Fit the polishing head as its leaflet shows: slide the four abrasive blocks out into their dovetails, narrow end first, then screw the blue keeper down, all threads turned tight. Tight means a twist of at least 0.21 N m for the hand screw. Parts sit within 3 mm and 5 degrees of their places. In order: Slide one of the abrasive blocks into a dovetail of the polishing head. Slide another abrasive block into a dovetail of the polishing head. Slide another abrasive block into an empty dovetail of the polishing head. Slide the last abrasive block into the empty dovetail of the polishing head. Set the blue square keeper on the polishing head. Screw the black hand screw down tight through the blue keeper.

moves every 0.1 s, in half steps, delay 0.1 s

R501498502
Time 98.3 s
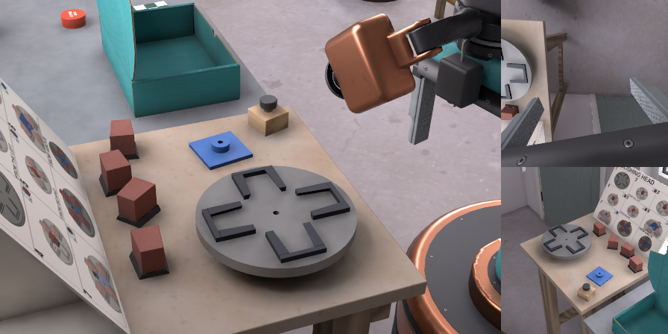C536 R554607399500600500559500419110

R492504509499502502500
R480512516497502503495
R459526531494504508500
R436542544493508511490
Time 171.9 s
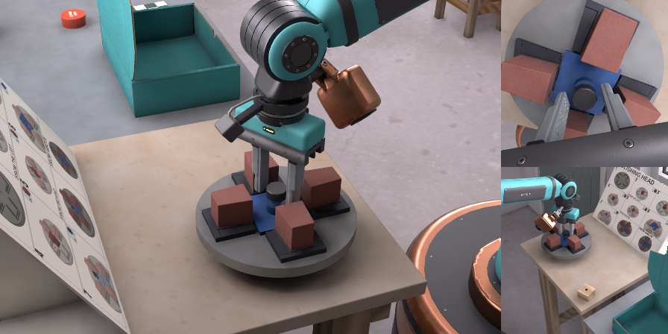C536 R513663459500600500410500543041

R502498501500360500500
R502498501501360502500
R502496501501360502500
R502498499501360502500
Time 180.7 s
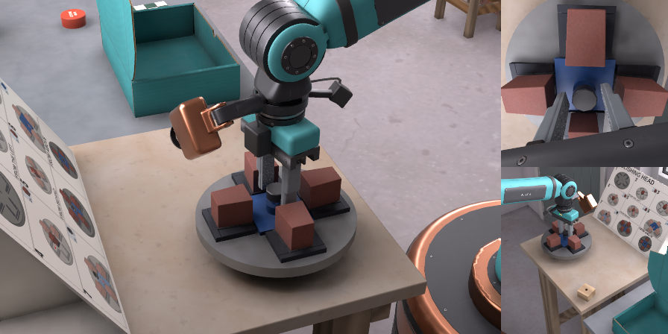C536 R513663459500600501565500424041

R501498502498360501500
R502498501500360500500
R502498501500362500500
R502498499500362500500
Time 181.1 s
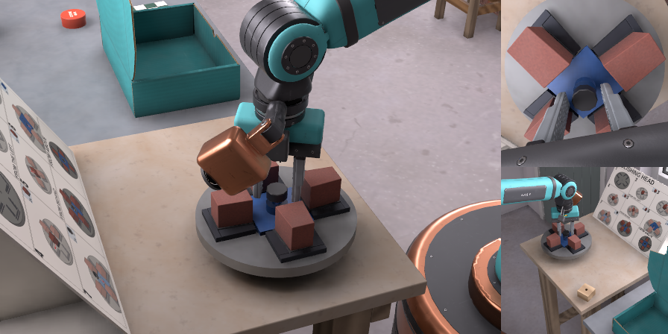C536 R513663459500600500600500495041

R502498499500360500500
R502498499500360500500
R502498501500360500500
R501498502500360500500
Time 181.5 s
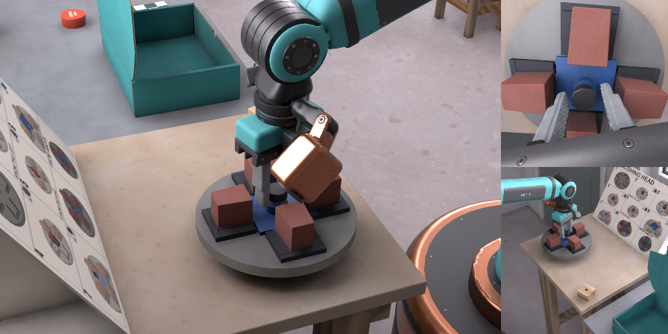C536 R513663459499600500566500575041

R501498502500360500500
R502498499502384499500
R502498499502428499500
hold
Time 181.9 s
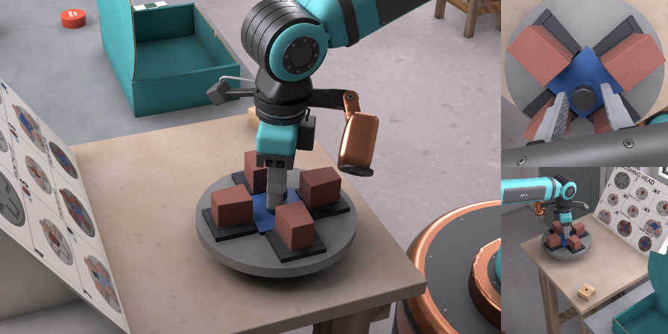C536 R512663459499600500508500600041

hold
R502496501500498500460
hold
hold
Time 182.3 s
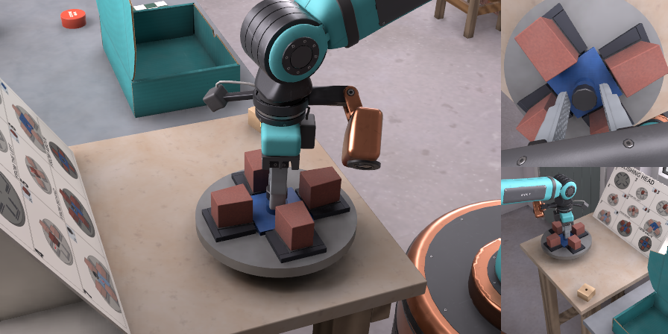C536 R512663459500600500499500600029

hold
R502498501500524500500
R502498501500568500500
R502498501500606500500
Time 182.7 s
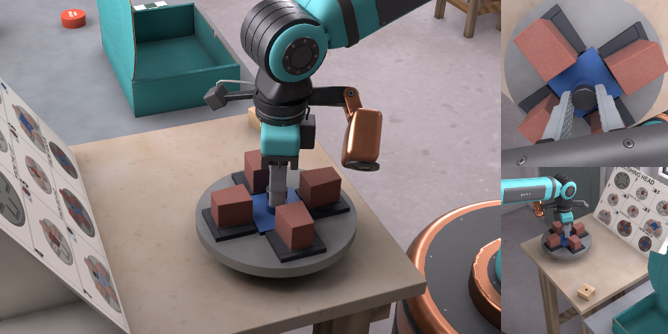C536 R512663459500600500506500600028

R502498501500630500500
R502498501500638500500
R502498501498640501500
R502498501498640501500
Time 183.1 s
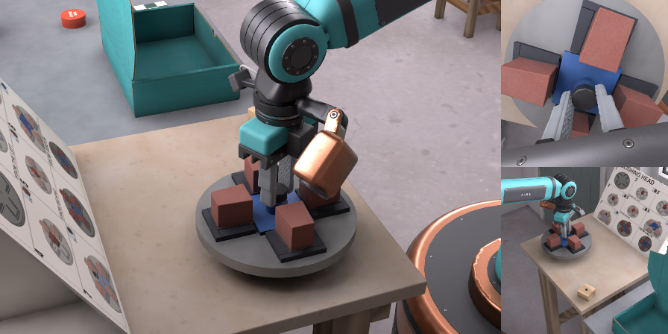C536 R512663459500600500570500571028

R502498501498640501500
R502498501500642500500
R502498501500642500500
R502498501500642500500
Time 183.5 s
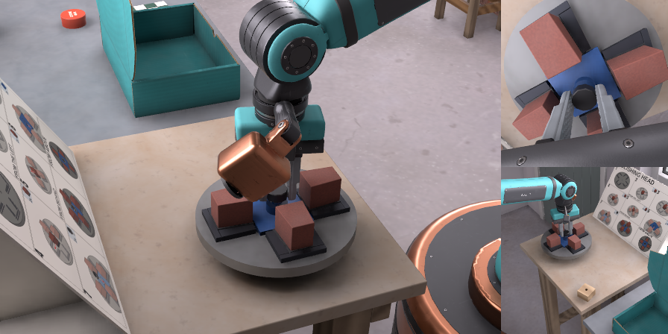C536 R512663459500600500599500488028

R502498501500640500500
R502498501500640500500
R502498501500640500500
R502498501500642500500
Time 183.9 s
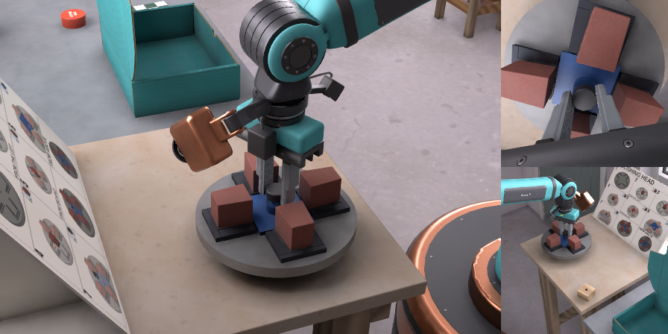C536 R512663459500600500568500427028

R502498501500642500500
R502498501500640500500
R502498501500640500500
R502498501500640500500
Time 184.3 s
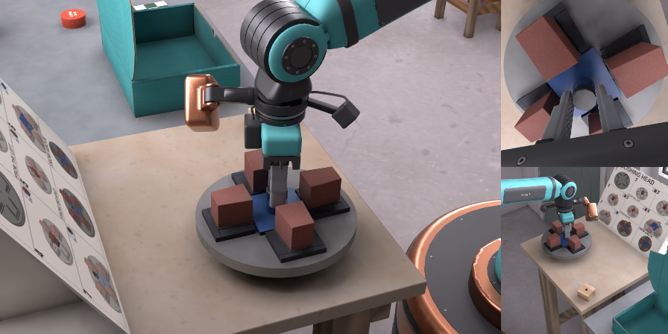C536 R512663459500600500483500401028

R502498501500640500500
R502498501499640498500
R502498501499640498500
R502498501500640500500
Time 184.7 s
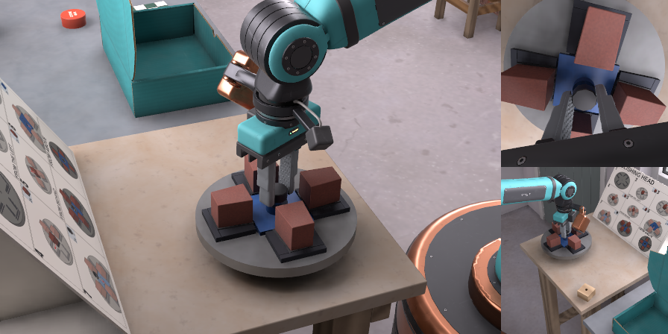C536 R512663459500600500423500436028

R502498501500640500500
R502498501500640500500
R502498501500640500500
R502498501500638500500
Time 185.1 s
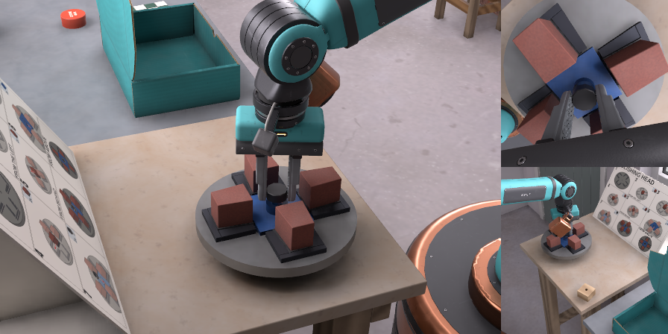C536 R512663459500600500401500511028

R502498501500638500500
R502498501500616500500
R502498501500574500500
hold
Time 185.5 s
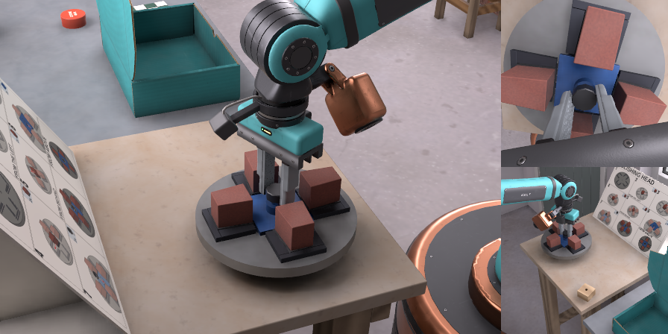C536 R512663459500600500434500575028

hold
hold
hold
R502498501500498500513
